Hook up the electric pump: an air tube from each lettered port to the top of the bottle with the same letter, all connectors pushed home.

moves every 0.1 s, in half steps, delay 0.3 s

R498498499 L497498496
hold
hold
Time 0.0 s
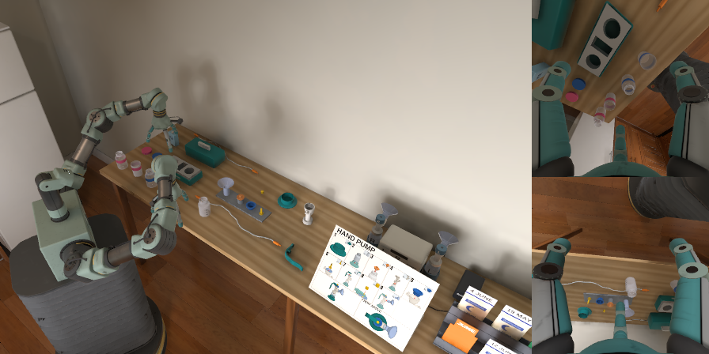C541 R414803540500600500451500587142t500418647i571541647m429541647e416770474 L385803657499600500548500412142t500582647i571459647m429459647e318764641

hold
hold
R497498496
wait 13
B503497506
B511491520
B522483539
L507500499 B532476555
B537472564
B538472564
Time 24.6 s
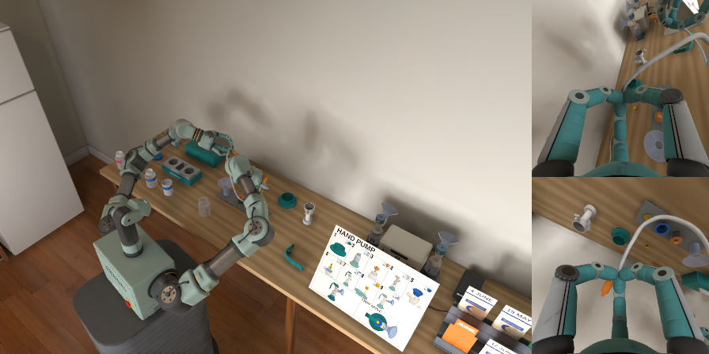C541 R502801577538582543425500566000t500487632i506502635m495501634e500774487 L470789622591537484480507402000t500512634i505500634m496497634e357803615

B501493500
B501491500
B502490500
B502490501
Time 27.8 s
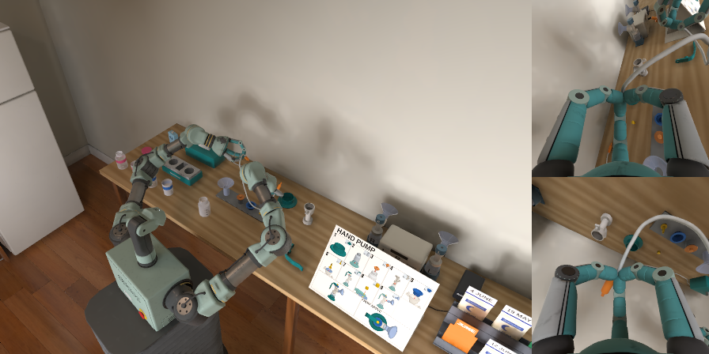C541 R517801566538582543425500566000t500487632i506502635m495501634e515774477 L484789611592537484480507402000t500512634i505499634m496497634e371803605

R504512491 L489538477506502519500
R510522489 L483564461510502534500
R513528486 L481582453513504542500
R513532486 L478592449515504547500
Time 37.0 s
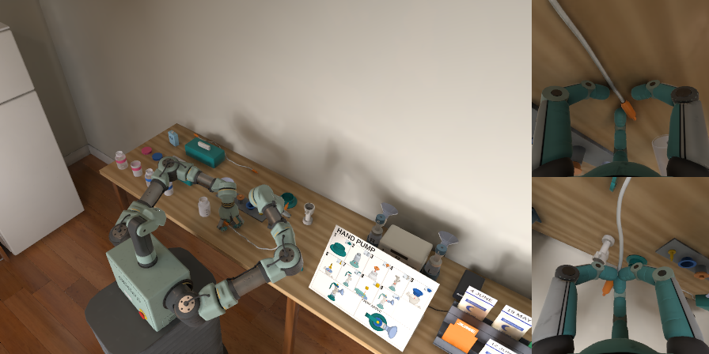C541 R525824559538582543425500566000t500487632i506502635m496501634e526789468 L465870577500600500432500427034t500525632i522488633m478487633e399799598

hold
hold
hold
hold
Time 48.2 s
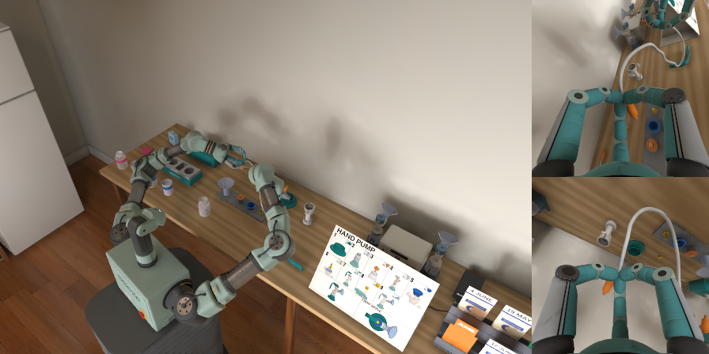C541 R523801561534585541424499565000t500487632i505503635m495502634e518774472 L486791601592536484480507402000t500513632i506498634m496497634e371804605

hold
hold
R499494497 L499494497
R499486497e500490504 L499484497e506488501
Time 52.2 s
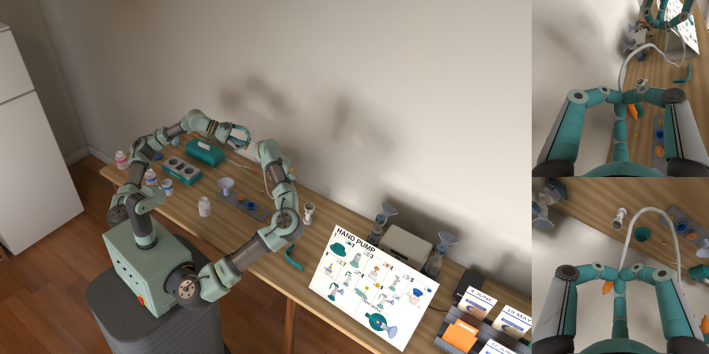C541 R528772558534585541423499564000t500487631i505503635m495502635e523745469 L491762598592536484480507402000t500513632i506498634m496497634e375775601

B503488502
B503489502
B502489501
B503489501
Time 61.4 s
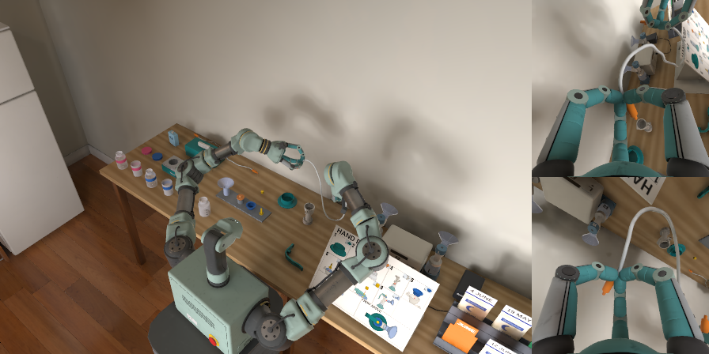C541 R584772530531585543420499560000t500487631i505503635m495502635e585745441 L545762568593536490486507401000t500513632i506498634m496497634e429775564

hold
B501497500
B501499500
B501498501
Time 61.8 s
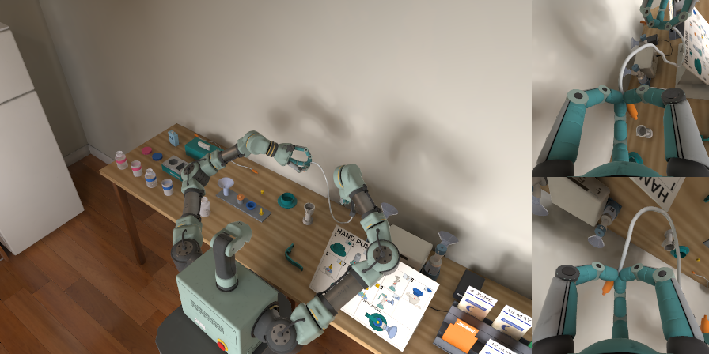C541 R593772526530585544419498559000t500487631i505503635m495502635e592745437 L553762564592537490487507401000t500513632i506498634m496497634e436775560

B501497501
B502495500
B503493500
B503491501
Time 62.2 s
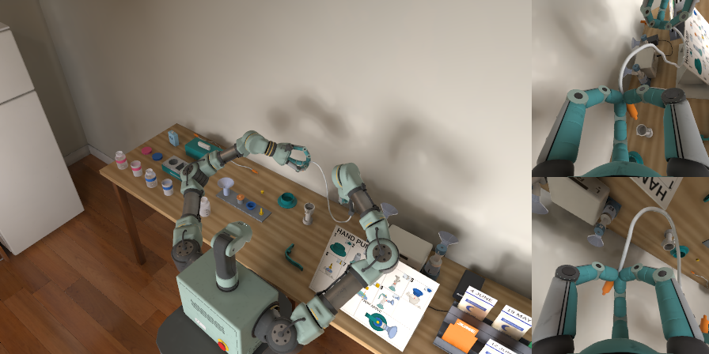C541 R590771528531585543419500559000t500487631i505503635m495502635e593745438 L550762566593536490487507401000t500513632i506498634m496497634e436775560

B503491501
B503491501
B503491501
B503490502
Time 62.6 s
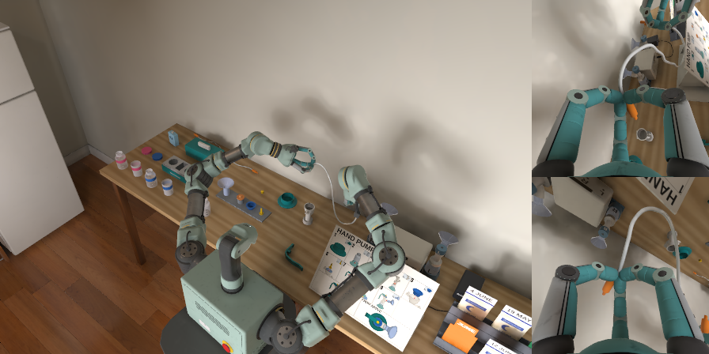C541 R595772526530585543419499559000t500487631i505503635m495502635e596745437 L555762563593537490487507401000t500513632i506498634m496497634e439775559

B504490502
B504489501
B504489501
B504489501
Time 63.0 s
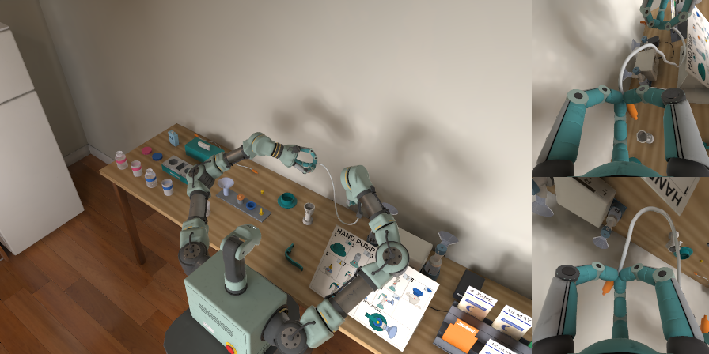C541 R597772525531585543419499559000t500487631i505503635m495502635e599745436 L557762563593536491487507401000t500513632i506498634m496497634e442775557

B504489501
B504489501
B503490502
B503490502
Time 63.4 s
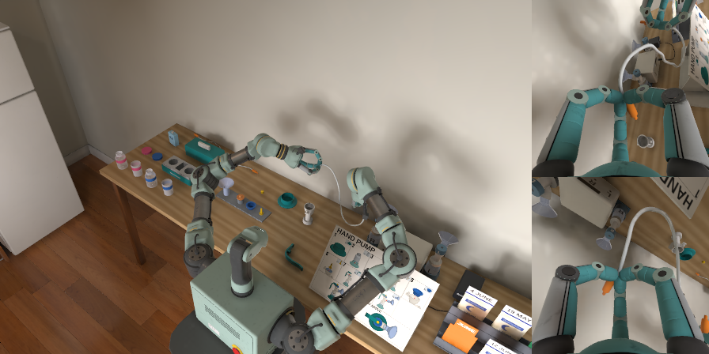C541 R602772524530585544419499558000t500487631i505503635m495502635e603745435 L561762561593536491488507401000t500513632i506498634m496497634e446775555

B503491501
B503491501
B503493501
B502493501
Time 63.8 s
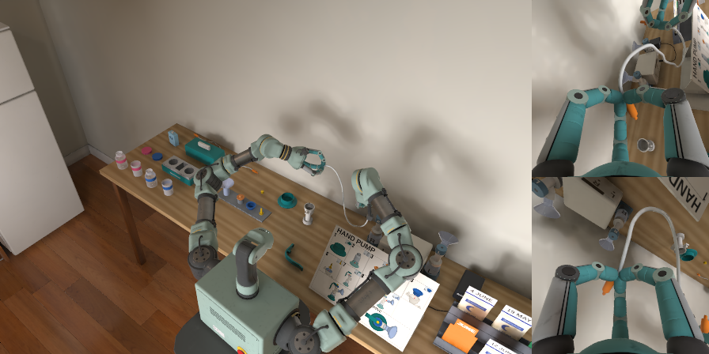C541 R605772523530585544419499558000t500487631i505503635m495502635e607745433 L565762560593536491488507401000t500513632i506498634m496497634e449775554

B502494500
B502495500
B502496500
hold
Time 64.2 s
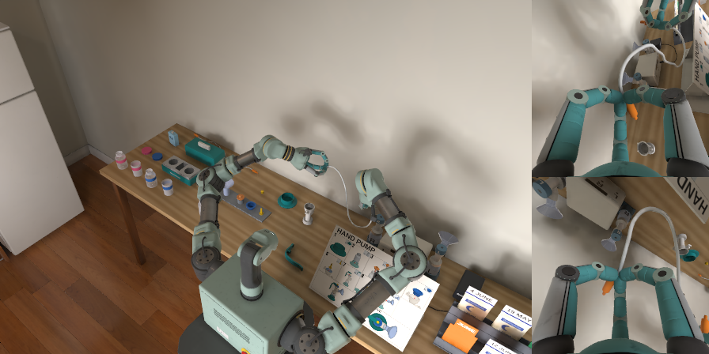C541 R608772522530585544418499558000t500487631i505503635m495502635e610745433 L567762559593536492488507401000t500513632i506498634m496497634e452775552

R499498497
hold
B500499501
B500498501
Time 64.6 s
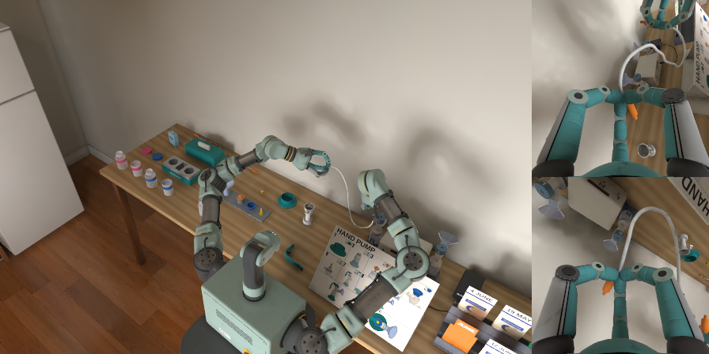C541 R609772521530585544418499558000t500487631i505503635m495502635e612745432 L569762558593536492488507401000t500513632i506498634m496497634e454775552

B501497501
B501497500
B502496500
B502495500
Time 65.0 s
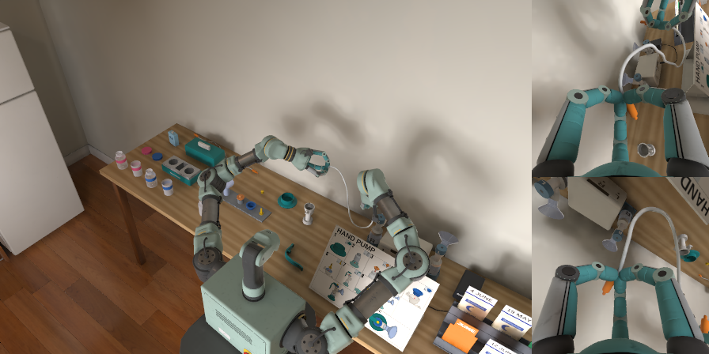C541 R609772521530585544418499558000t500487631i505503635m495502635e612745432 L568762558593536492489507401000t500513632i506498634m496497634e454775551

B502494501
B502493501
B503493501
B503492501
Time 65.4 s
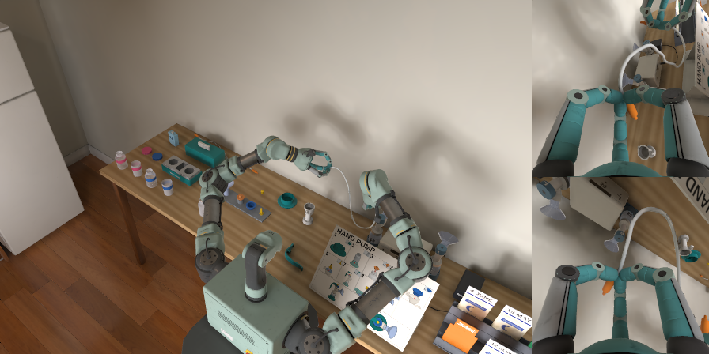C541 R611772521530585544418499558000t500487631i505503635m495502635e614745431 L570762558593536492489507401000t500513632i506498634m496497634e455775551

B503492501
B503491501
B503491501
B503490501
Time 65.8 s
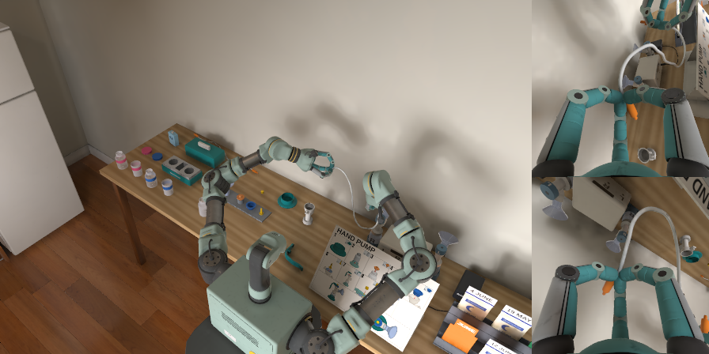C541 R614772520530585544418499557000t500487631i505503635m495502635e616745431 L573762557593536492489507401000t500513632i506498634m496497634e457775550

B504490501
B504489501
B504489501
B504489502
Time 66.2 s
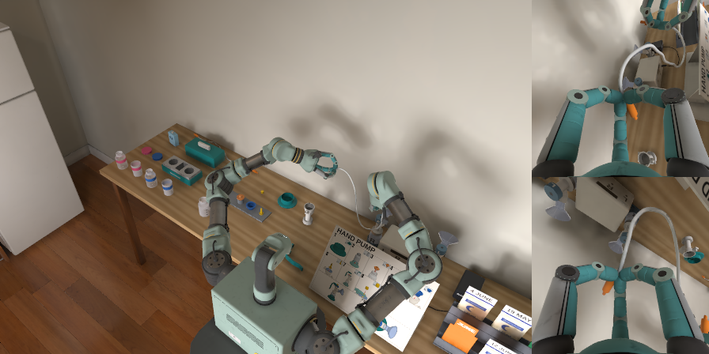C541 R617772519530585544418499557000t500487631i505503635m495502635e620745430 L576762556593536492489507401000t500513632i506498634m496497634e461775548

B504489502
B504489501
B504489501
B504489501
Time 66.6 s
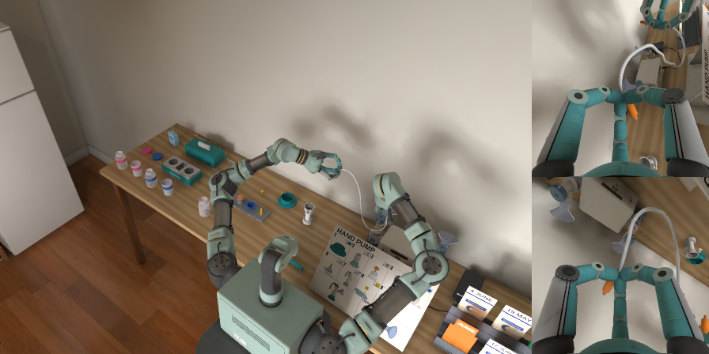C541 R621772518530585544418499557000t500487631i505503635m495502635e624745428 L580762554593536493490507401000t500513632i506498634m496497634e465775547

B504489502
B503489501
B503489501
B503489501
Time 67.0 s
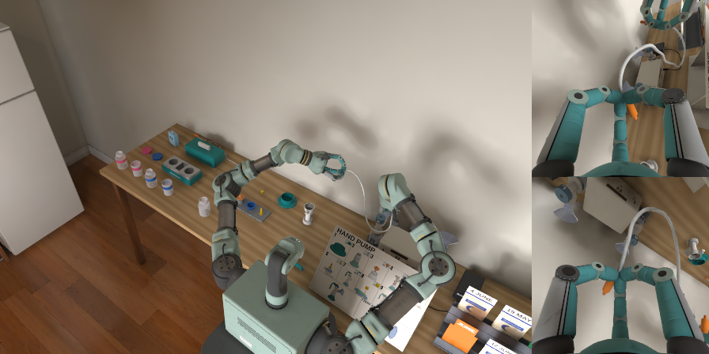C541 R625772516529585544418499557000t500487631i505503635m495502635e629745427 L584762553593536493490507401000t500513632i506498634m496497634e468775545

B504490502
B504491501
B503491501
B503492501
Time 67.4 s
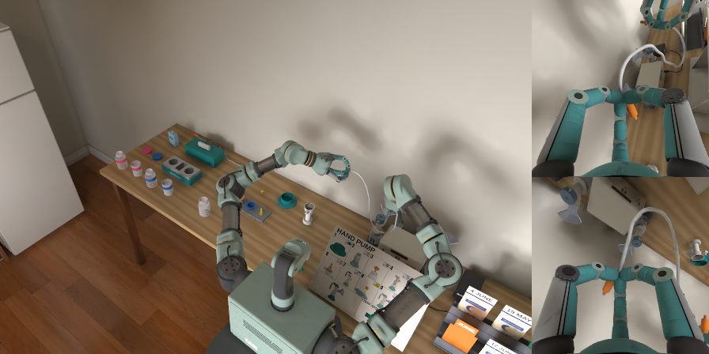C541 R629772515529585544417499556000t500487631i505503635m495502635e633745426 L588762551593536493490507401000t500513632i506498634m496497634e472775543

B503492501
B503493501
B502493501
B502494501
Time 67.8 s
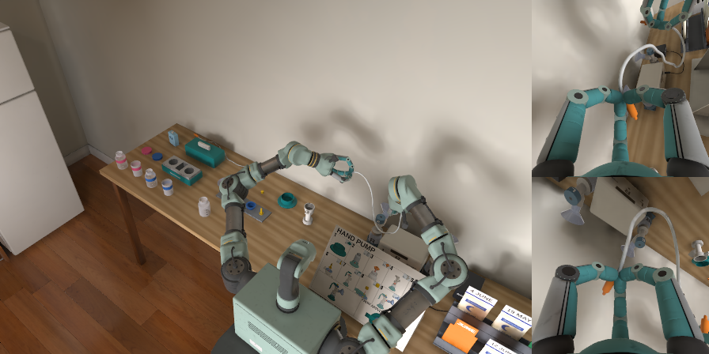C541 R632772514529585544417499556000t500487631i505503635m495502635e636745425 L591762551593536494491507401000t500513632i506498634m496497634e475775541

B502495500
B501496500
B501497500
B501497501
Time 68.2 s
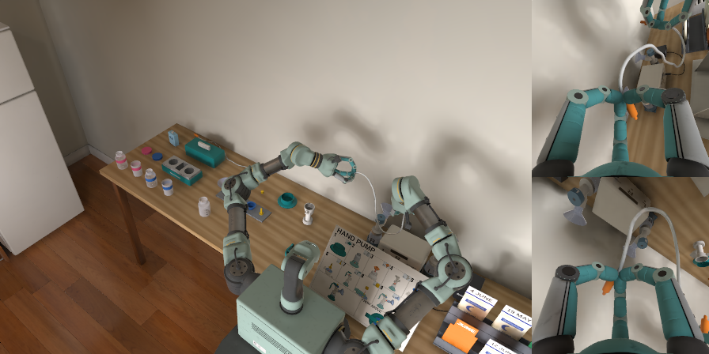C541 R634772514529585545417499556000t500487631i505503635m495502635e639745424 L593762550593536494491507401000t500513632i506498634m496497634e478775540

hold
hold
hold
B500499500
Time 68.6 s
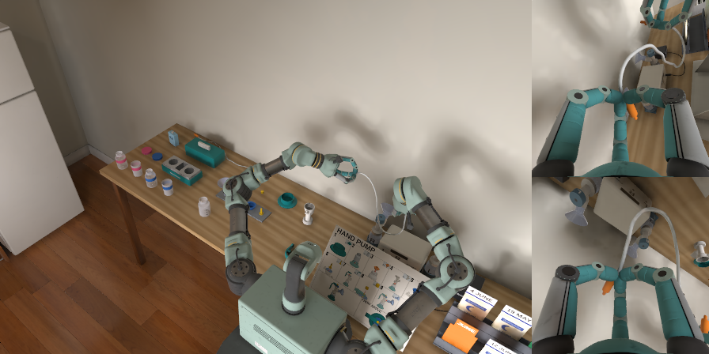C541 R635772513529585545417499556000t500487631i505503635m495502635e640745424 L594762549593536494491507401000t500513632i506498634m496497634e479775540

B501498500
B501497500
B501497500
B501496500
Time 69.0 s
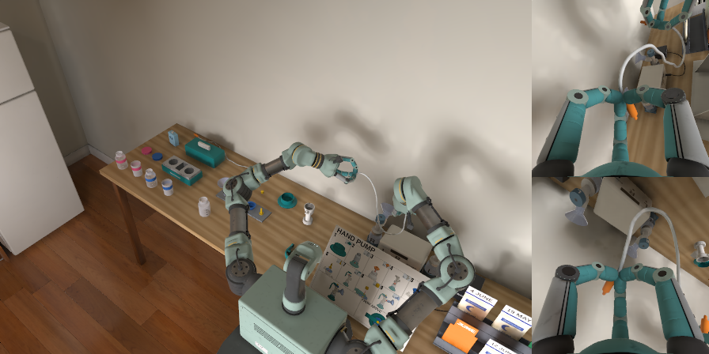C541 R635772513529585545417499556000t500487631i505503635m495502635e641745424 L594762550593536494491507401000t500513632i506498634m496497634e479775540

B502495501
B502494501
B502493501
B503493501
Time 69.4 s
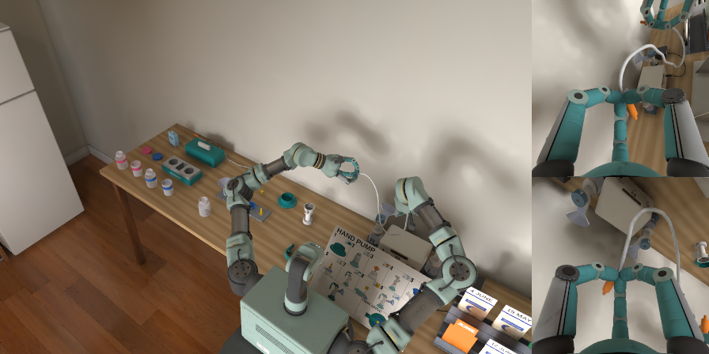C541 R637772513529585545417499556000t500487631i505503635m495502635e642745424 L596762549593536494491507401000t500513632i506498634m496497634e480775539

B503492501
B503492501
B503491501
B503491501
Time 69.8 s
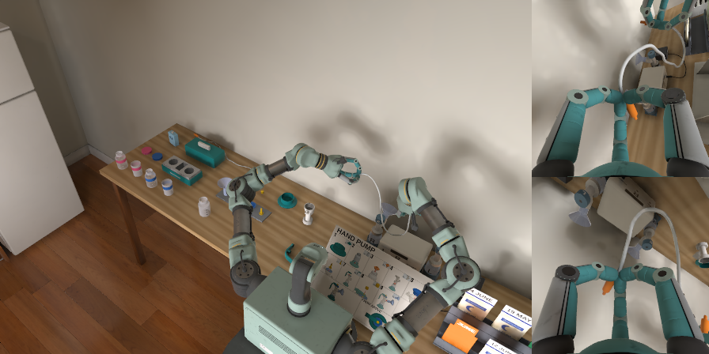C541 R639772512529585545417499555000t500487631i505503635m495502635e644745423 L598762548593536494491507401000t500513632i506498634m496497634e483775538

B503490501
B504489501
B504489501
B504489501
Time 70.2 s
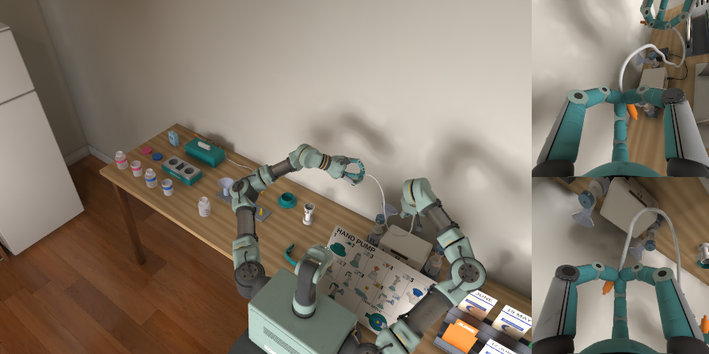C541 R643772511529585545417499555000t500487631i505503635m495502635e648745422 L601762547593536495491507401000t500513632i506498634m496497634e486775537

B504489501
B504489502
B504489502
B504489502
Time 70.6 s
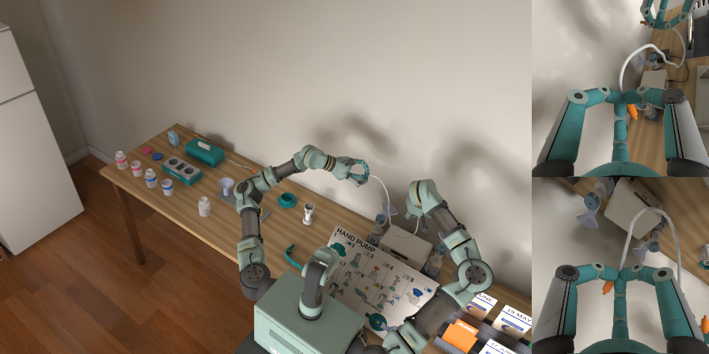C541 R647772510529585545417499555000t500487631i505503635m495502635e652745421 L605762546593536495492507401000t500513632i506498634m496497634e490775535

B504489501
B504489501
B504489501
B504489501
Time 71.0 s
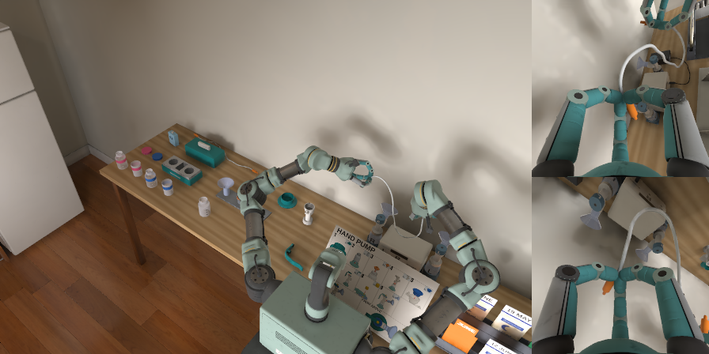C541 R650772509528585545416499555000t500487631i505503635m495502635e656745420 L608762545593536495492507401000t500513632i506498634m496497634e493775534

B503490501
B503490501
B503491501
B503491501
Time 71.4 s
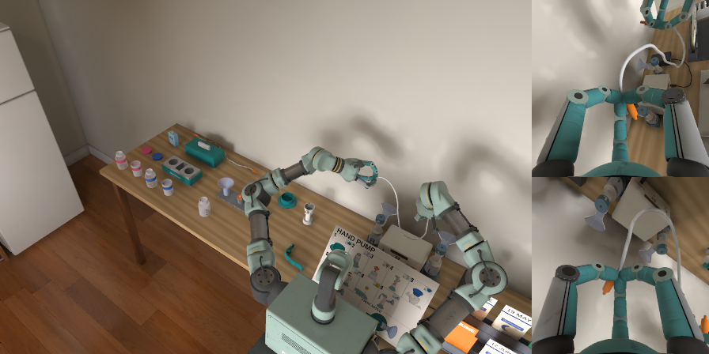C541 R655772508528585545416499554000t500488631i505503635m495502635e661745419 L613762544593536496493507401000t500513632i506498634m496497634e497775532

B503492501
B503492501
B503493501
B502493501
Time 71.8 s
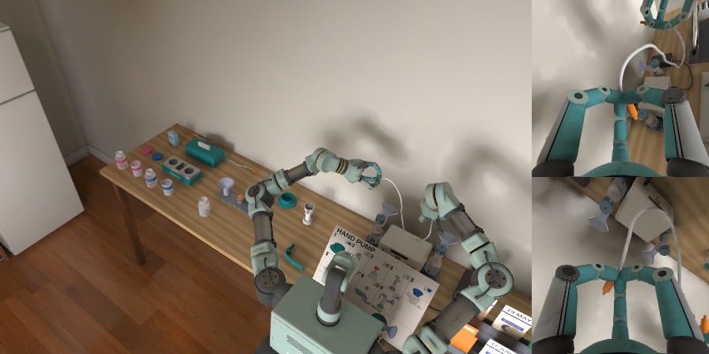C541 R658772507528585545416499554000t500488631i505503635m495502635e664745418 L616762542593536496493507401000t500513632i506498634m496497634e501775531

B502494501
B502495501
B502496501
B501497500
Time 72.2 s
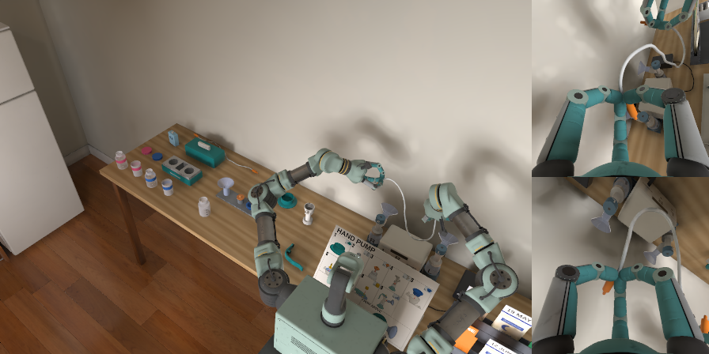C541 R661772507528585545416499554000t500488631i505503635m495502635e667745417 L618762542593536496493507400000t500513632i506498634m496497634e503775530

B501497500
hold
hold
B500499500
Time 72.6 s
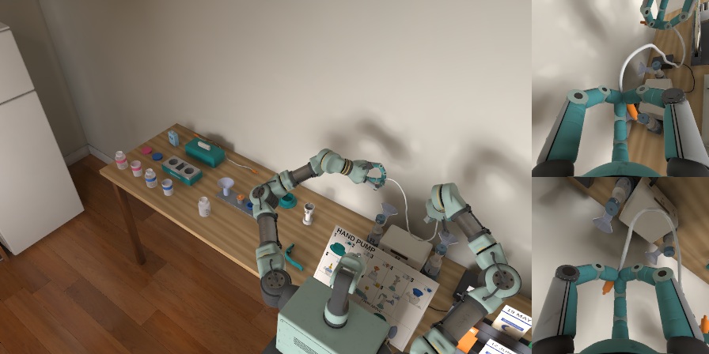C541 R662772506528585545416499554000t500488631i505503635m495502635e669745417 L620762541593536496493507400000t500513632i506498634m496497634e505775529

B501497500
B502494501
B503492501
B503491501
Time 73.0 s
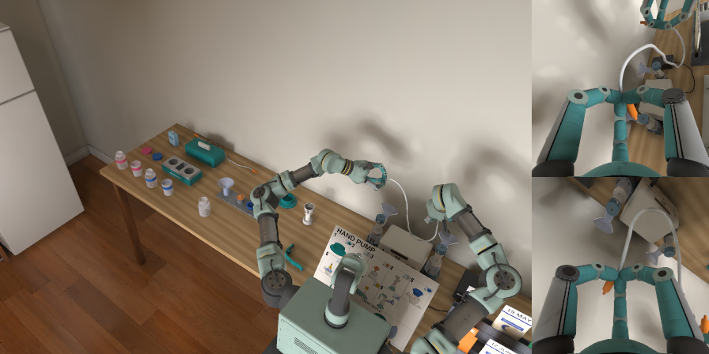C541 R662772506528585545416499554000t500488631i505503635m495502635e670745417 L620762541593536496493507400000t500513632i506498634m496497634e505775529

B503492501
B502494501
hold
hold
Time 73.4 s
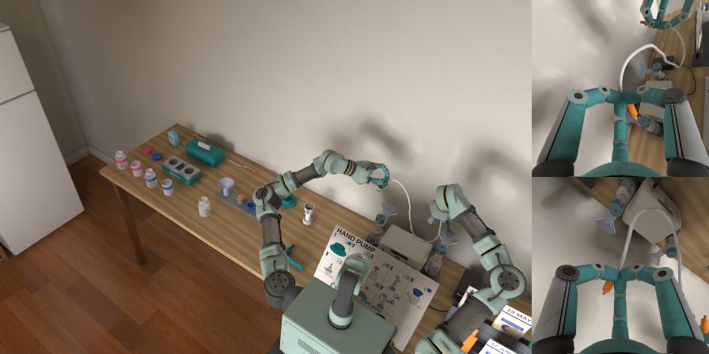C541 R666772505528585545416499554000t500488631i505503635m495502635e672745416 L623762540593536496493507400000t500513632i506498634m496497634e508775528

hold
hold
hold
hold
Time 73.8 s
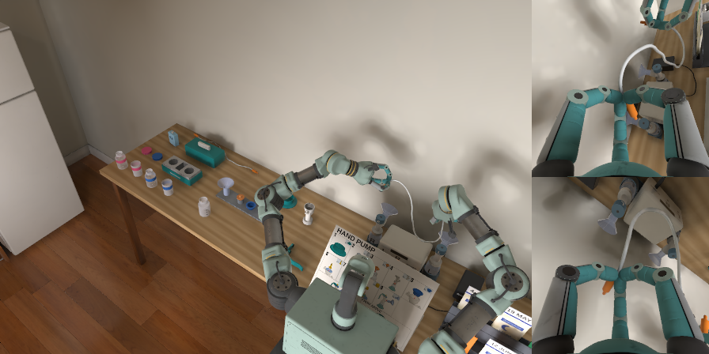C541 R666772505528585545415499553000t500488631i505503635m495502635e674745416 L624762540593536497494507400000t500513632i506498634m496497634e509775527

hold
hold
hold
hold
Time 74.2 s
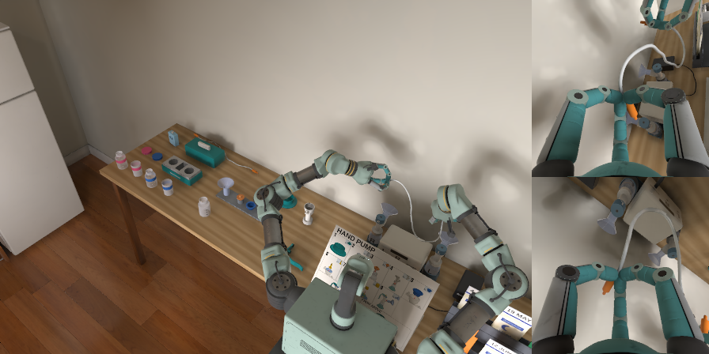C541 R666772505528585545415499553000t500488631i505503635m495502635e674745416 L624762540593536497494507400000t500513632i506498634m496497634e509775527

Re497496501
Re490478493
Re485462486
Re477454482
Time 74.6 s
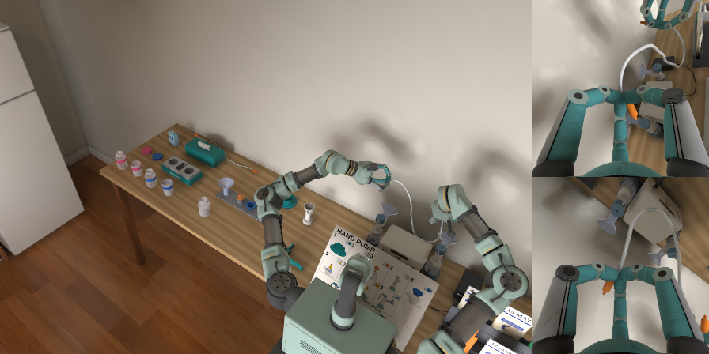C541 R666772505528585545415499553000t500488631i505503635m495502635e674745416 L624762540593536497494507400000t500513632i506498634m496497634e509775527

Re475450483
Re470450483
Re467450486
Re463450489
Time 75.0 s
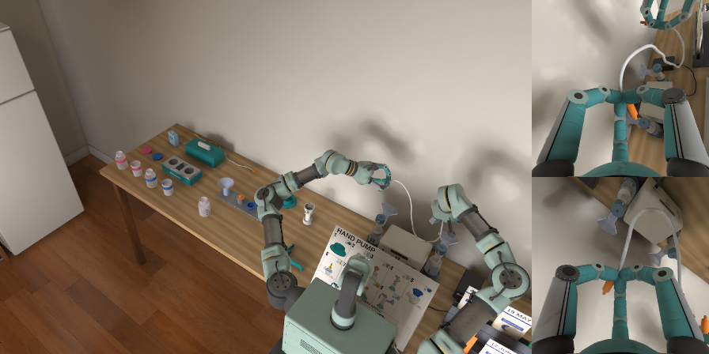C541 R666772505528585545416499553000t500488631i505503635m495502635e672740413 L624762540593536497494507400000t500513632i506498634m496497634e509775527

Re461452490
Re460456491
hold
hold
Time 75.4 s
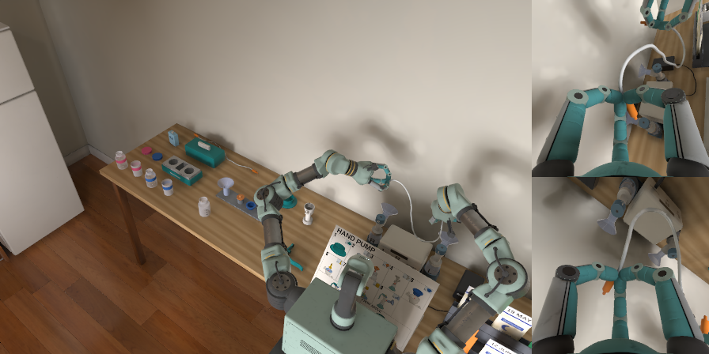C541 R666772505528585545416499553000t500488631i505503635m495502635e667731410 L624762540593536497494507400000t500513632i506498634m496497634e509775527

hold
hold
R496526503494502504500 L503508499497500496500
R490556511489502508500 L503518504495498493500
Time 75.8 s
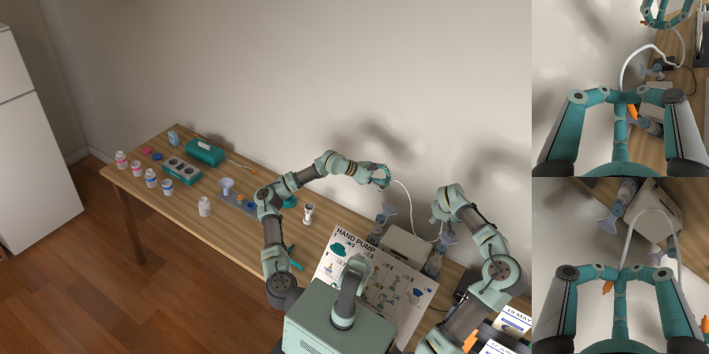C541 R666772505528585545415499553000t500488631i505503635m495502635e661725408 L624762540593536497494507400000t500513632i506498634m496497634e509775527

R485594522480504513500 L505534512491498487500
R481618531476506517500 L506542519488496483500
R479632534473506518500 L507548521486496482500
R477636533472506520500 L508548520485496481500
